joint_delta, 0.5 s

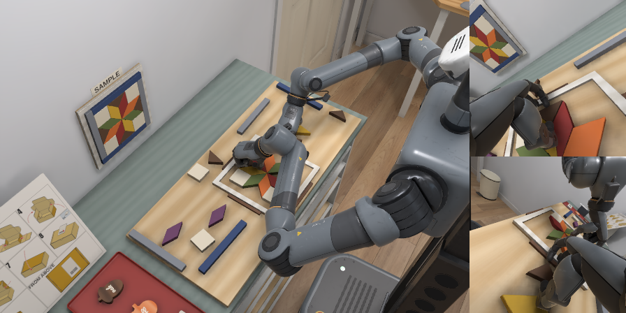R joints 41 67 -58 112 100 -53 -54, 473 -143 28, 0 1 -100, -6 100 1, 25, tips 18 18 108, 27 75 109, 6 43 74, -13 40 67. L joints 41 36 -67 108 16 -81 84, 544 25 38, -2 -4 -100, -99 -11 3, 17, tips 17 -23 108, 26 -68 110, 6 -45 64, -13 -42 57. Torso joints 675. Camera 133 831 1181, 31 -55 -77, -86 -50 1

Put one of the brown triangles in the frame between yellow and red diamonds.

R500500500500500500500492t500505500i500495500m500500499r500500500 L499501500501500500500499t500501500i500499500m500500500r500500499
